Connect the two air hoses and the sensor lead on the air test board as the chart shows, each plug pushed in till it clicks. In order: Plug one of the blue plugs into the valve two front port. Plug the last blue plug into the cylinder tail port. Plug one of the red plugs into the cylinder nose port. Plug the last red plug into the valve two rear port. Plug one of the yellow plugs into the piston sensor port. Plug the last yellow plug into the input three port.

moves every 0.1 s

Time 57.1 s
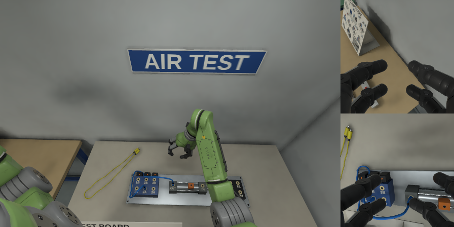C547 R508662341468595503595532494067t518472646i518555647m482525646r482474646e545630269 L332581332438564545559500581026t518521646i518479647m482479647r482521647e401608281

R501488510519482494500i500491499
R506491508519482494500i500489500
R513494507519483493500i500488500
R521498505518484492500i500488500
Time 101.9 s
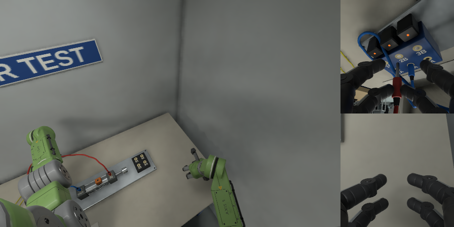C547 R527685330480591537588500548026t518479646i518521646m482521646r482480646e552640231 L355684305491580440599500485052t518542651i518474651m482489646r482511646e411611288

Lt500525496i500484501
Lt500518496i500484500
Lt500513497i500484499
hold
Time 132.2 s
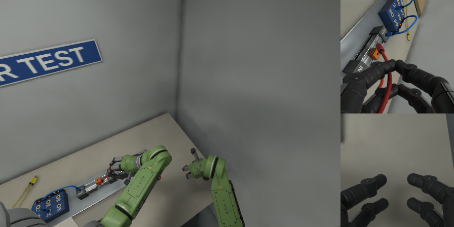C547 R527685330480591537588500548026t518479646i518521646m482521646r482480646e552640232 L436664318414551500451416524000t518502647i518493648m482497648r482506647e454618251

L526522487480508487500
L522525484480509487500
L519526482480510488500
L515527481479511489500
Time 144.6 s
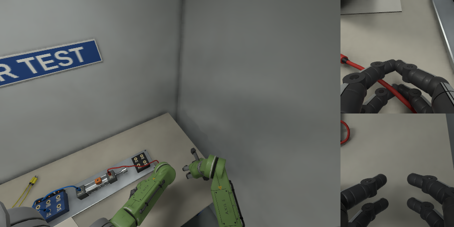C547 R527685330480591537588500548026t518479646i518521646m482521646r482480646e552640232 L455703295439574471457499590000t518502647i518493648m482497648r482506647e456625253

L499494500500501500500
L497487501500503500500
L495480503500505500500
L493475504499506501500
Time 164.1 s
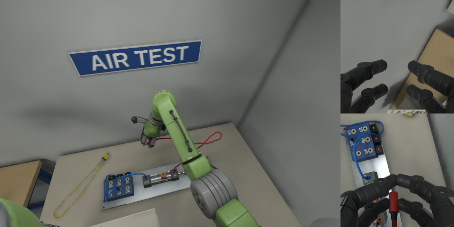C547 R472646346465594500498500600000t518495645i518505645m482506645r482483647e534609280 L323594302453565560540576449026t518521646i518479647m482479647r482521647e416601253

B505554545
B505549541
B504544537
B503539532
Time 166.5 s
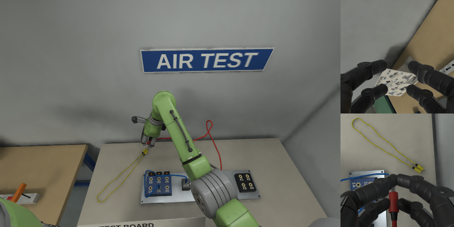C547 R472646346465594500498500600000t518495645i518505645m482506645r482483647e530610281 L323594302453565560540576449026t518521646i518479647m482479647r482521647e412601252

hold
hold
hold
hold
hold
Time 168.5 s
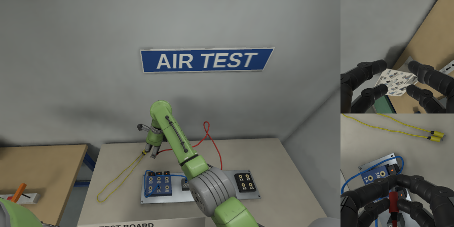C547 R479663340481597484532521593000t518495645i518505645m482506645r482483647e529609282 L323594302452565560540576449026t518521646i518479647m482479647r482521647e412601252

R512533489488518487500
R512532490489518486500
R511530492490518485500
R509527493491519484500e488498515
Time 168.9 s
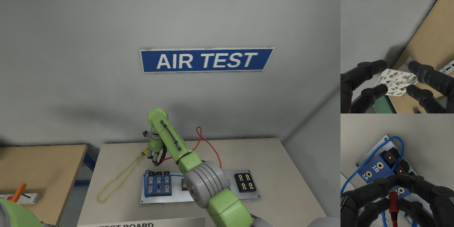C547 R484677337496596472559525576000t518495645i518505645m482506645r482483647e525608287 L323594302452565560540576449026t518521646i518479647m482479647r482521647e412601252

R508524493492519483500
R508518492493518482500
R508509492494518482500
R508491491495517482500
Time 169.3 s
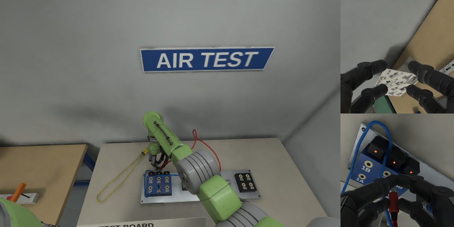C547 R488682333512591460583513555000t518495645i518505645m482506645r482483647e520604294 L323593302452565560540576449026t518521646i518479647m482479647r482521647e412601252

R507478490496515483500
R506486492497510487500
R505505494498506492500
R503514496499503496500
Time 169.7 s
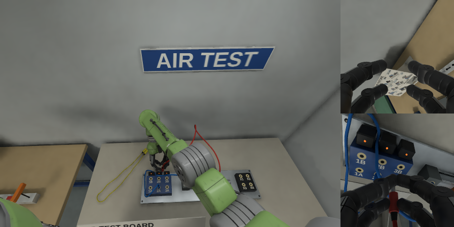C547 R490680331521587455590501543000t518495645i518505645m482506645r482483647e516600297 L323593302452565560540576449026t518521646i518479647m482479647r482521647e412601253

R501514498
R501508499
R501503499
hold
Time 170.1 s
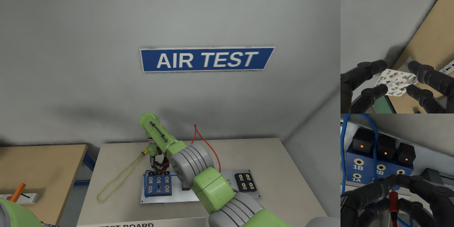C547 R490683331521587455591500543000t518495645i518505645m482506645r482483647e516602297 L323593302453565560540576449026t518521646i518479647m482479647r482521647e412601252

hold
hold
hold
R502498499
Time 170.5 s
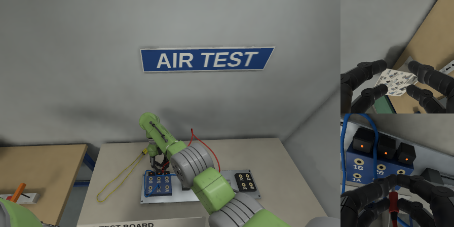C547 R490683331521587455590500543000t518495645i518505645m482506645r482483647e516602298 L323593302452565560540576449026t518521646i518479647m482479647r482521647e412601252

hold
R501498499
hold
hold
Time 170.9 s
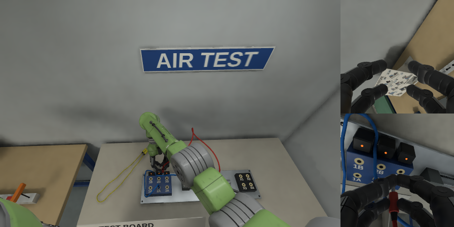C547 R490682331521587455590500543000t518495645i518505645m482506645r482483647e516601297 L323593302452565560540576449026t518521646i518479647m482479647r482521647e412601252

hold
hold
hold
hold
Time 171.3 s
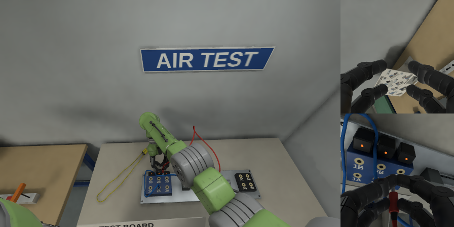C547 R490682331521587455590500543000t518495645i518505645m482506645r482483647e516601297 L323593302452565560540576449026t518521646i518479647m482479647r482521647e412601252

hold
hold
hold
hold
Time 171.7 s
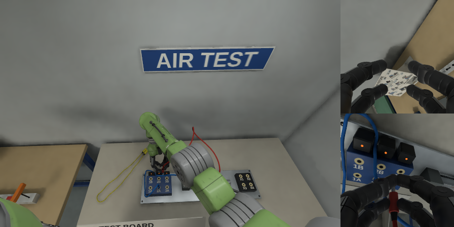C547 R490682331521587455590500543000t518495645i518505645m482506645r482483647e516601297 L323593302452565560540576449026t518521646i518479647m482479647r482521647e412601252

hold
hold
hold
hold
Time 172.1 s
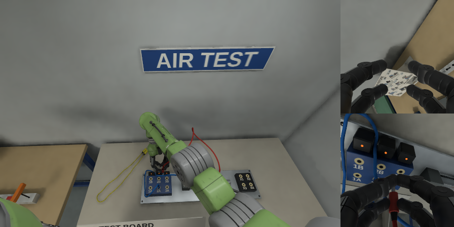C547 R490682331521587455590500543000t518495645i518505645m482506645r482483647e516601297 L323593302452565560540576449026t518521646i518479647m482479647r482521647e412601252

hold
hold
hold
hold
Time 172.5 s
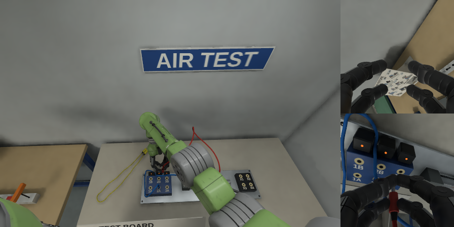C547 R490682331521587455590500543000t518495645i518505645m482506645r482483647e516601297 L323593302452565560540576449026t518521646i518479647m482479647r482521647e412601252

hold
hold
hold
hold
hold
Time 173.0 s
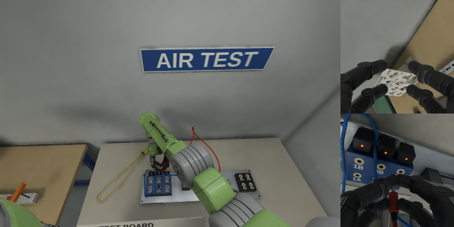C547 R490682331521587455590500543000t518495645i518505645m482506645r482483647e516601297 L323593302452565560540576449026t518521646i518479647m482479647r482521647e412601252

hold
hold
hold
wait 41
Rt500506496i500484491
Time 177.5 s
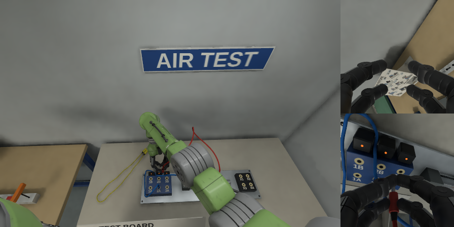C547 R490682331521587455590500543000t518495645i518505645m482506645r482483647e516601297 L323593302452565560540576449026t518521646i518479647m482479647r482521647e412601252

Rt500486501i500507500
Rt500479505i500513504
Rt500476505i500515505
Rt500476503i500515504
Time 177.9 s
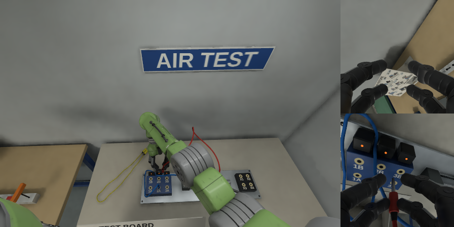C547 R490682331521587455590500543024t518475649i518515648m482506645r482483647e516601297 L323593302452565560540576449026t518521646i518479647m482479647r482521647e412601252

Rt500475501i500515504
Rt500475499i500516503
Rt500477497i500516502
Rt500482497i500516501
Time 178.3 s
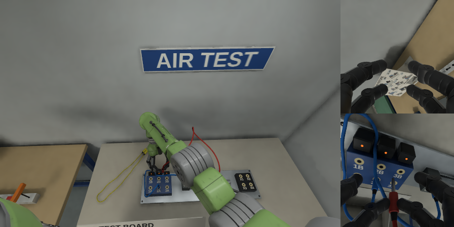C547 R490682331521587455590500543074t518443649i518533652m482506645r482483647e516601297 L323593302452565560540576449026t518521646i518479647m482479647r482521647e412601252

Rt500487498i500516500
Rt500491498i500516499
hold
hold
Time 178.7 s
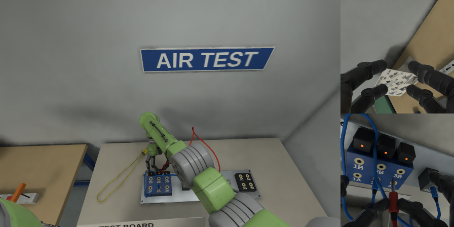C547 R490682331521587455590500543107t518429646i518552651m482506645r482483647e516601297 L323593302452565560540576449026t518521646i518479647m482479647r482521647e412601252

R500501498
R499503498501500499500
R498504498
R498504497501500499500e496505500
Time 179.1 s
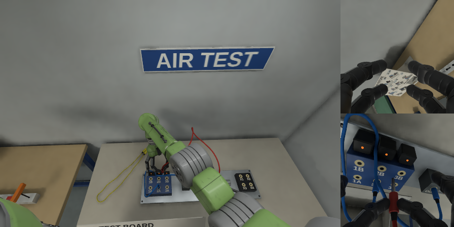C547 R489684330522587455590499543110t518428646i518554651m482506645r482483647e515602297 L323593302452565560540576449026t518521646i518479647m482479647r482521647e412601252

R498504498501500499500
R498504498
R498504499501500499500
R498504498
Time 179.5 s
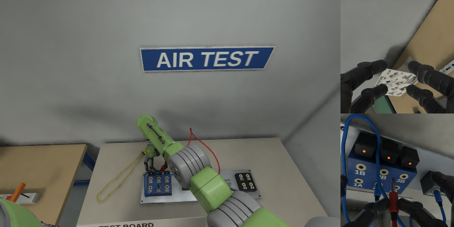C547 R488685330523587456590497543110t518428646i518554651m482506645r482483647e514603298 L323592302453565560540576449026t518521646i518479647m482479647r482521647e412601252

R498505497
R499504498501500500500
R499505498
R500504498
